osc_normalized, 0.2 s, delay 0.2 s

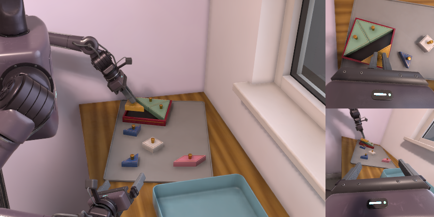R 296 -157 154, 54 84 -7, 78 -46 43, 110. L 440 429 98, 55 -14 -82, -24 -97 0, 13. Base. Camera 137 -1140 959, 23 84 -49, 97 -26 1

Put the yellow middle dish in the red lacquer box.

[-0.002, -0.001, 0.001, 0.000, 0.000, 0.000, -1.00, -0.003, -0.002, -0.021, 0.000, 0.000, 0.000, 1.00, 0.000, 0.000, 0.000]
